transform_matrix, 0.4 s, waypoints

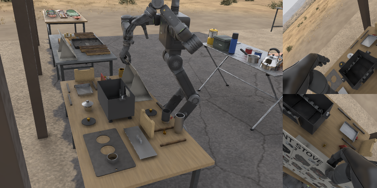R 342 71 245, -49 -12 -87, 84 21 -50, 0, tips 15 40 123, 23 53 125, 6 53 125, -9 40 58, -21 40 52. L 336 473 550, 0 0 -100, -100 0 0, 96, tips 15 12 123, 21 -106 124, 4 -106 125, -13 -107 122, -28 -104 102. Base. Camera 522 1856 883, -14 -88 -45, -99 14 4
right matrix: -0.237 0.841 -0.486 0.342 0.972 0.206 -0.116 0.071 0.003 -0.500 -0.866 0.245; gripper: 0.000; thumb: 0.015 0.040 0.123; index: 0.023 0.053 0.125; middle: 0.006 0.053 0.125; ring: -0.009 0.040 0.058; little: -0.021 0.040 0.052
left matrix: 0.000 -1.000 0.003 0.336 -1.000 0.000 -0.003 0.473 0.003 -0.003 -1.000 0.550; gripper: 0.096; thumb: 0.015 0.012 0.123; index: 0.021 -0.106 0.124; middle: 0.004 -0.106 0.125; ring: -0.013 -0.107 0.122; little: -0.028 -0.104 0.102
base: 0.000 0.000 0.000

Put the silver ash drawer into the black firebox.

right matrix: -0.245 0.844 -0.478 0.344 0.969 0.212 -0.124 0.062 -0.003 -0.493 -0.870 0.246; thumb: 0.017 0.058 0.116; index: 0.022 0.045 0.121; middle: 0.005 0.044 0.120; ring: -0.010 0.043 0.056
left matrix: 0.000 -1.000 -0.001 0.336 -1.000 0.000 -0.001 0.472 0.001 0.001 -1.000 0.550
